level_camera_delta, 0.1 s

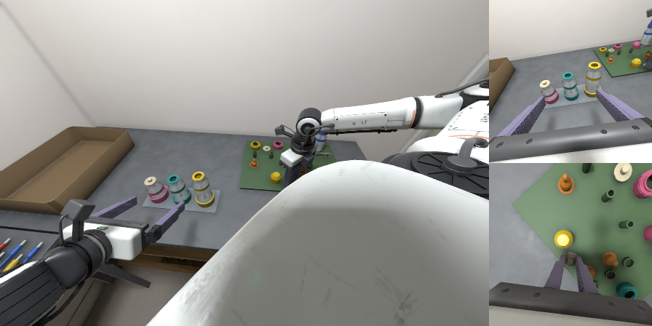R 174 495 386, 0 100 0, 78 0 62, 27. L -240 395 230, 10 57 81, 99 0 -12, 128. Base. Head -47 45. Camera 528, 0 71 70, 100 0 0

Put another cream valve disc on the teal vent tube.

R500502500 L500500500 B500500500 E501500
